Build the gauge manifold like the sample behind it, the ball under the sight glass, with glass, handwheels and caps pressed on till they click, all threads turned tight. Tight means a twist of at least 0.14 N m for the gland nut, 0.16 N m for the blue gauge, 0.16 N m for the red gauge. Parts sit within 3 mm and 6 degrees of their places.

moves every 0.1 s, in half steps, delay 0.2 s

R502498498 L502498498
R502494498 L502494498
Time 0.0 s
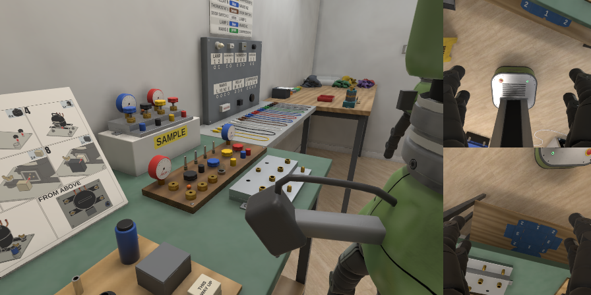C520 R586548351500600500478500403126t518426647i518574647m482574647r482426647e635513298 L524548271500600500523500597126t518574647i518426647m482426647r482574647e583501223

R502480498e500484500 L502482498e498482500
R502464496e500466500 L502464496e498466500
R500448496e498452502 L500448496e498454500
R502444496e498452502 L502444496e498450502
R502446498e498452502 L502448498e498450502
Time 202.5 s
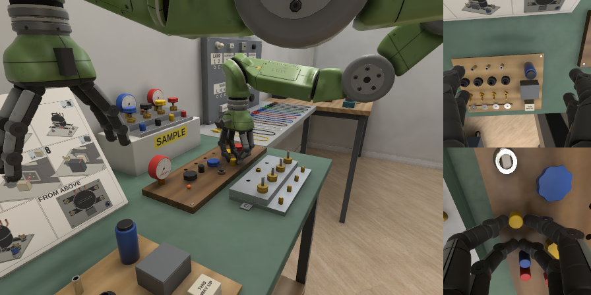C520 R513575430500600500424500565017t518483647i518516647m482508647r482494648e581513392 L446532336500600500560500580126t518574647i518426647m482426647r482574647e517487309

R502494498500498500500t500511496i500483493m500484492r500517491
R506478496500486500500m500484492
R512460493500468502500t500511496
R523460485500438502500
R531470478500412500500
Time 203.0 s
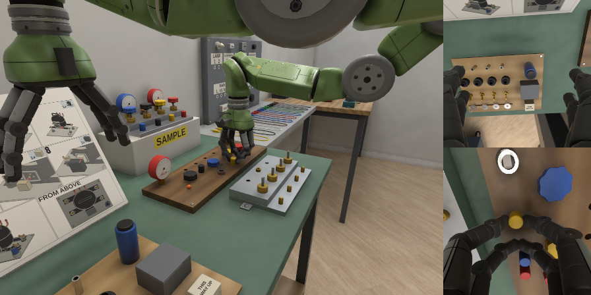C520 R513574430500600500422500562012t518485646i518513646m482507646r482496646e581513392 L446532336500600500560500580126t518574647i518426647m482426647r482574647e517487309

R536482474500396498500
R536486474500392498500
R536488474500392498500
R536488476500390500500
R536488476500390500500
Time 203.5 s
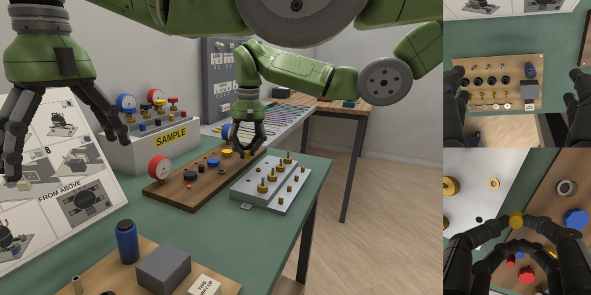C520 R520567424500600500400500493012t518485646i518513646m482507646r482496646e588514387 L447532336500600500560500580126t518574647i518426647m482426647r482574647e517487309

R536490476500392500500
R536488474500392498500
R536488472500390498500
R536488474500390500500
R536488474500390500500
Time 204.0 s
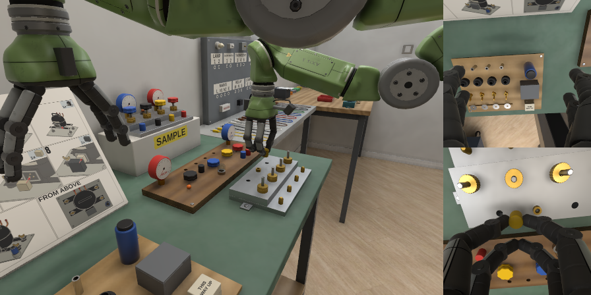C520 R529564418500600500448500414012t518485646i518513646m482507646r482496646e596515382 L446532336500600500560500580126t518574647i518426647m482426647r482574647e517487309

R536488476500392500500
R536488474500392498500
R536490474500392498500
R536488474500392500500
R536488474500392500500
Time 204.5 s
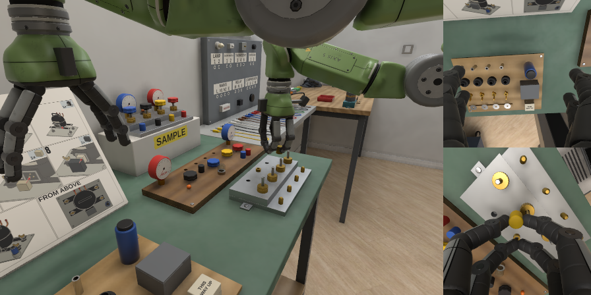C520 R538561412500600500541500409012t518485646i518513646m482507646r482496646e605512377 L447532336500600500560500580126t518574647i518426647m482426647r482574647e517487309

R536488474500390500500
R536488474500390500500
R538490474500392500500
R536494476500394500500
R534504476500398500500
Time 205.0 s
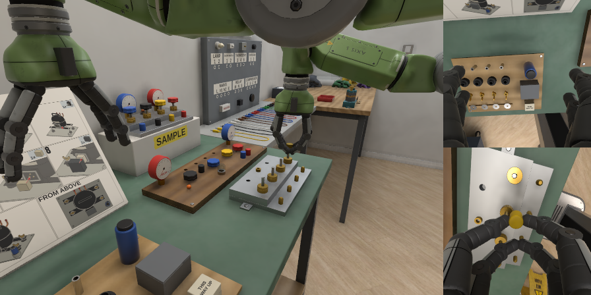C520 R547558405500600500598500481012t518485646i518513646m482507646r482496646e615508372 L447532336500600500560500580126t518574647i518426647m482426647r482574647e517487309

R527530480500414500500
R521558485500438500500
R512566493500466500500
R506558496500486500500
R502534498
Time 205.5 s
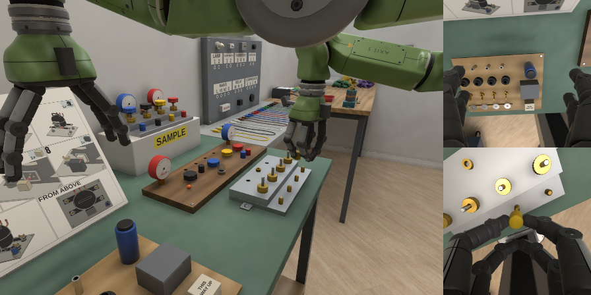C520 R554563400500600500582500557012t518485646i518513646m482507646r482496646e624506368 L447532336500600500560500580126t518574647i518426647m482426647r482574647e517487309

hold
hold
hold
R502504500
R502512500
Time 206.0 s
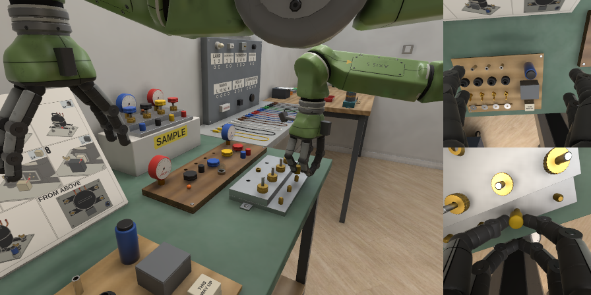C520 R554571400500600500579500562012t518485646i518513646m482507646r482496646e625508368 L446532336500600500560500580126t518574647i518426647m482426647r482574647e517487309

R502514500
R502512500
R502508500
R502508500
hold
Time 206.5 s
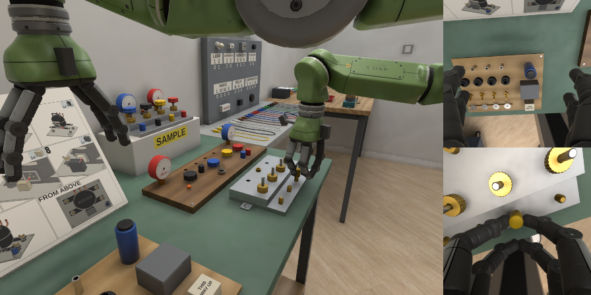C520 R555573400500600500579500562012t518485646i518513646m482507646r482496646e625509368 L446532336500600500560500580126t518574647i518426647m482426647r482574647e517487309

hold
hold
R502504500t500522489i500469483m500470481r500530480
R502508500t500536476i500453463m500454460r500545458
R502512498t500542467i500447449m500449445r500551443
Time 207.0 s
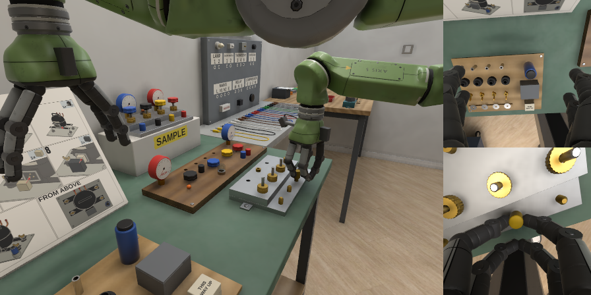C520 R555575400500600500579500562012t518485646i518513646m482507646r482496646e625509368 L447532336500600500560500580126t518574647i518426647m482426647r482574647e517487309

R500512500t500541468i500447449m500449446
R500512500t500540469
R502514500t500539471
R502516500i500446449
R504522500
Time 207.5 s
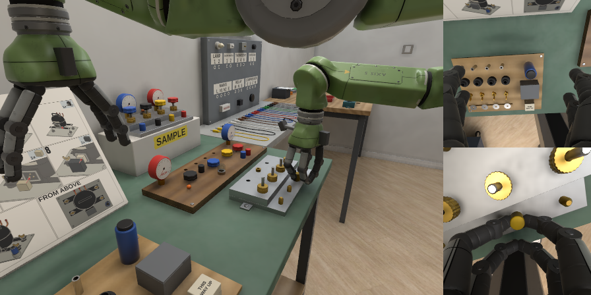C520 R554577400500600500579500562009t518488644i518513645m482505645r482497645e625510368 L447532336500600500560500580126t518574647i518426647m482426647r482574647e517487309

R502526500
R504530500
R504530502
hold
hold
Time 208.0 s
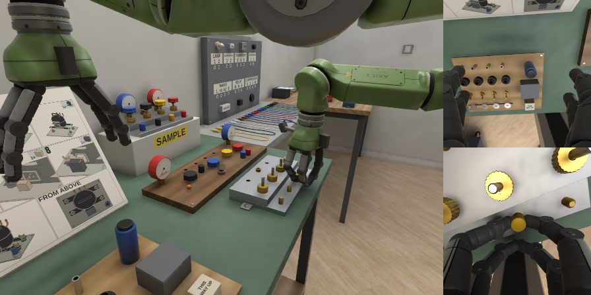C520 R554578400498600502579500562009t518490643i518514644m482505645r482497645e625511368 L447531335500600500560500580126t518574647i518426647m482426647r482574647e516487309

hold
R508520502
R508512502
R506508502
R506502502
R506496502
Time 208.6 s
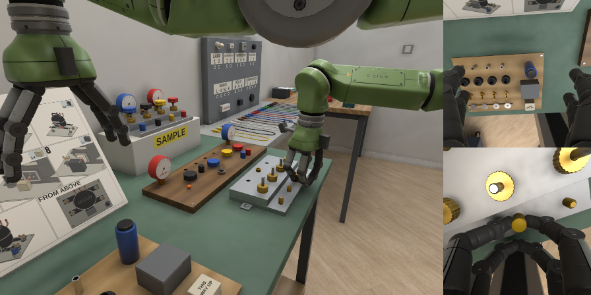C520 R554579400498600502579500562009t518490643i518515644m482505645r482497645e625511368 L447532335500600500560500580126t518574647i518426647m482426647r482574647e516487309

R506492502
R506492502
hold
hold
R504496500t500522488i500466481m500468478r500533477
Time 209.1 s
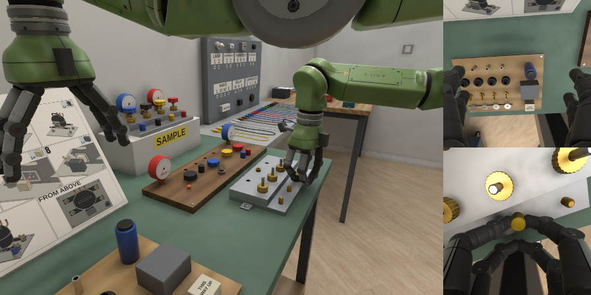C520 R554578400500600500579500562009t518489644i518514645m482505645r482497645e625510368 L446532336500600500560500580126t518574647i518426647m482426647r482574647e517487309

Rt500501500i500499500m500499500r500501500
Rt500499500i500501500m500501500r500499500
Rt500499499i500501499
Rt500500499i500501499m500500499r500499499
R502500500t500500499i500502499m500501499r500499499
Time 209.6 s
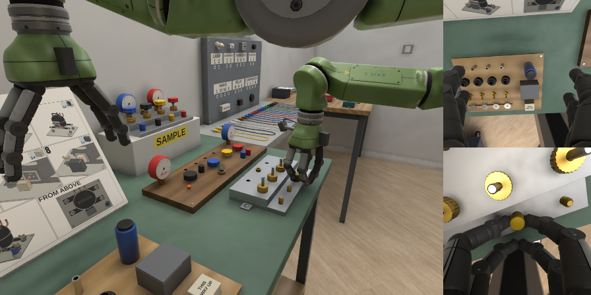C520 R554577400500600500579500562014t518486645i518516646m482508646r482495646e625510368 L447532336500600500560500580126t518574647i518426647m482426647r482574647e517487309

Rt500494501i500506501m500509500r500491500
Rt500491502m500511501r500486501
Rt500492502i500503501m500510501
Rt500497501i500500501m500506501
R502496500t500502500
R502476500
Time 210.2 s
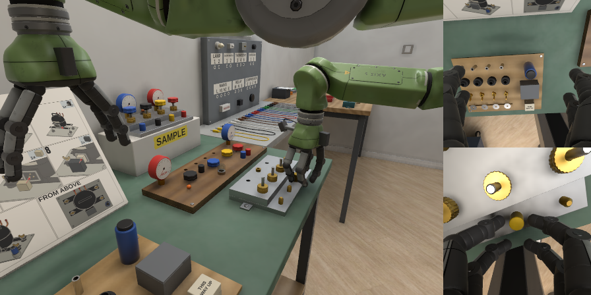C520 R554578400500600500579500562028t518477646i518521646m482518646r482483647e625510368 L447532336500600500560500580126t518574647i518426647m482426647r482574647e517487309

R500450500r500499500
R496428504500502500500
R489420513500506500500
R468436536500516500500i500501500
R446464557500526500500
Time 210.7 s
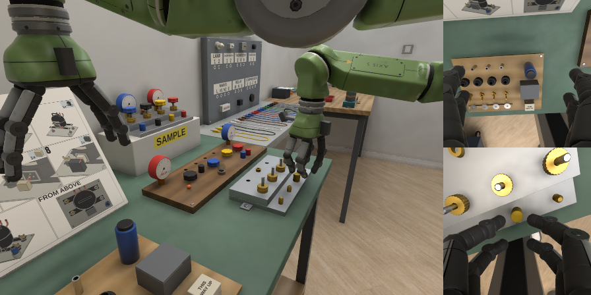C520 R554569400500600500579500561026t518478646i518520647m482520647r482479647e625508368 L447532336500600500560500580126t518574647i518426647m482426647r482574647e517487309

R431496574500532498500
R427516580500534500500
R427524580500536500500
R429524578500536502500
R429524578502534502500
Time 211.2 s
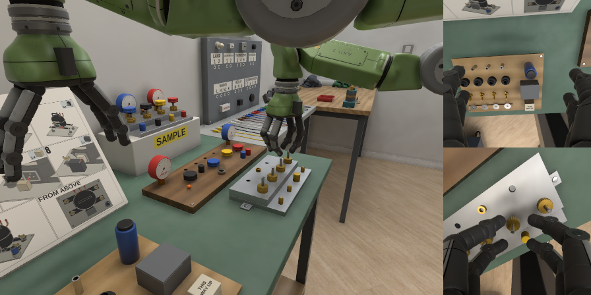C520 R540562415501600500590499543027t518478646i518521647m482520647r482479647e607507377 L446532336500600500560500580126t518574647i518426647m482426647r482574647e517487309

R433526574502532502500
R444526561502526502500
R459522542502520502500
R479514521
R496506506502504502500
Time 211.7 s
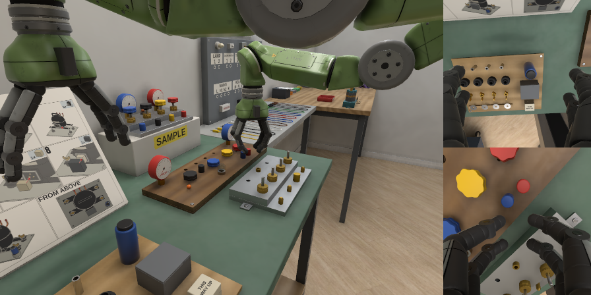C520 R523568434501600499599499515027t518478646i518521647m482520647r482479647e587506391 L447532336500600500560500580126t518574647i518426647m482426647r482574647e517487309

hold
hold
R502508498
R502518498
R502522498
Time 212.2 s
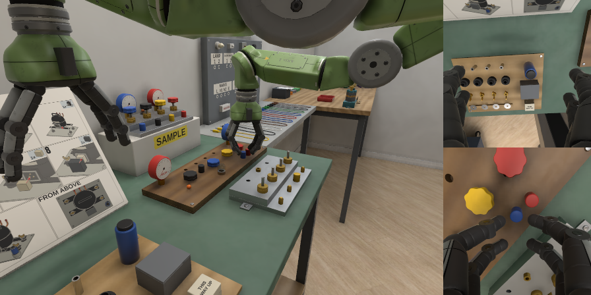C520 R520570436500600500599500510027t518478646i518521647m482520647r482479647e584506393 L447532336500600500560500580126t518574647i518426647m482426647r482574647e517487309

R504518500t500502500i500497500m500497500r500503500
R504512498t500504500i500495500m500495500r500506500
Ri500495500m500495500
R502500498t500504501i500495500m500495500r500506500
Rt500504501i500495500m500495500r500506500
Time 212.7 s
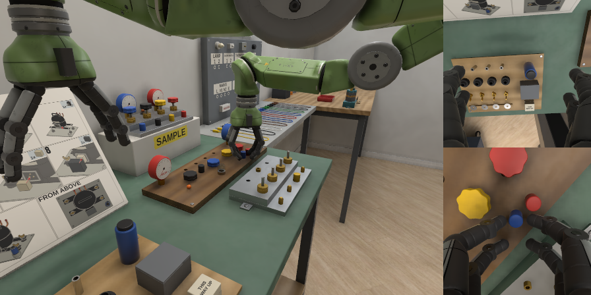C520 R520575436500600500599500510022t518480646i518519647m482518647r482482647e584507393 L446532336500600500560500580126t518574647i518426647m482426647r482574647e517487309

Rt500505500i500495500m500495500r500506500
Rt500500499i500499500m500495500r500506500
Ri500500499m500495500r500506500
Rm500495500r500506500
Rm500495500
